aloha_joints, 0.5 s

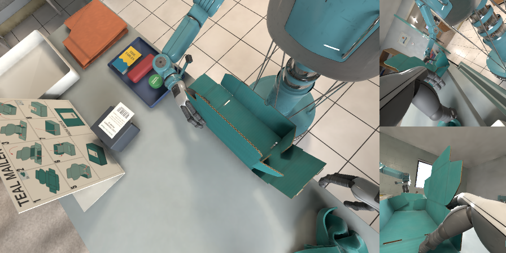R joints 30 25 -24 65 116 -67 -59, 484 -119 839, -20 78 -60, 64 56 52, 96, tips 25 -9 124, 21 103 125, 4 106 126. L joints 26 71 -36 99 118 -58 -95, 409 318 863, 22 -17 -96, 3 99 -17, 61, tips 15 -9 124, 21 -85 125, 4 -85 125. Torso joints 310. Base. Camera 621 91 1463, -10 -32 -94, -71 69 -15
[0.452, 1.239, -0.635, 1.723, 2.051, -1.007, -1.661, 0.64, 0.015, -0.009, 0.124, 0.021, -0.085, 0.125, 0.004, -0.085, 0.125, 0.528, 0.444, -0.416, 1.128, 2.025, -1.166, -1.024, 1.00, 0.025, -0.009, 0.124, 0.021, 0.103, 0.125, 0.004, 0.106, 0.126, 0.310, 0.000, 0.000, 0.000]

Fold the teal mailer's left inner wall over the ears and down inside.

[0.593, 1.109, -0.664, 1.600, 1.975, -1.136, -1.644, 0.63, 0.015, -0.009, 0.124, 0.021, -0.085, 0.125, 0.004, -0.085, 0.125, 0.524, 0.435, -0.407, 1.095, 2.030, -1.190, -1.089, 1.00, 0.010, -0.027, 0.115, 0.021, 0.097, 0.127, 0.004, 0.106, 0.125, 0.309, 0.000, 0.000, 0.000]
